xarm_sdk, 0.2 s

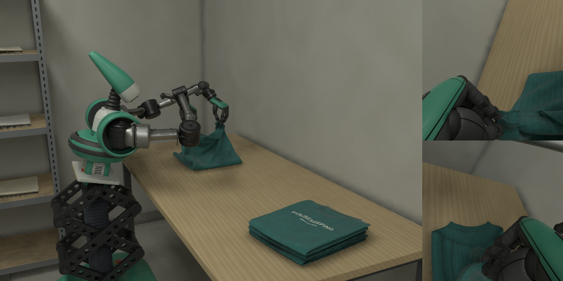R 480 100 196, 1 1 -100, 64 76 1, 0, tips 15 37 123, 22 48 125, 5 46 125, -13 47 122, -28 49 109. L 682 100 195, 2 -2 -100, -64 76 -3, 0, tips 14 -34 124, 21 -49 125, 2 -49 127, -13 -47 122, -28 -49 109. Base. Camera -237 -2016 707, 36 89 -26, 92 -38 -2
right.set_servo_cartesian([480.2, 99.6, 196.4, 179.3, -0.2, 139.9])
right.set_gripper_position(0)
right.move_thumb(14.5, 36.5, 123.1)
right.move_index(21.9, 47.5, 124.7)
right.move_middle(5.2, 45.9, 125.0)
right.move_ring(-12.8, 46.9, 122.1)
right.move_little(-28.0, 49.1, 109.1)
left.set_servo_cartesian([682.4, 99.9, 195.2, -178.4, 0.2, -139.9])
left.set_gripper_position(1)
left.move_thumb(13.8, -34.3, 123.9)
left.move_index(21.0, -49.4, 125.4)
left.move_middle(2.3, -49.3, 126.7)
left.move_ring(-12.6, -46.9, 121.9)
left.move_little(-27.9, -49.5, 109.4)
base.move(0.0, 0.0, 0.0)

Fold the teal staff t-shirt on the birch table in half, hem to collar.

right.set_servo_cartesian([480.2, 97.4, 196.7, 179.1, -0.3, 139.9])
right.move_thumb(20.5, 71.7, 104.2)
right.move_index(17.6, 26.1, 112.5)
right.move_middle(4.9, 35.3, 118.7)
right.move_ring(-12.7, 47.6, 122.0)
right.move_little(-27.9, 49.7, 109.1)
left.set_servo_cartesian([682.3, 97.9, 195.6, -178.6, 0.3, -139.9])
left.set_gripper_position(0)
left.move_thumb(20.5, -74.4, 103.0)
left.move_index(18.4, -26.5, 113.0)
left.move_middle(5.7, -35.3, 118.7)
left.move_ring(-12.5, -46.7, 121.8)
left.move_little(-27.9, -49.4, 109.4)
base.move(0.0, 7.3, 0.0)
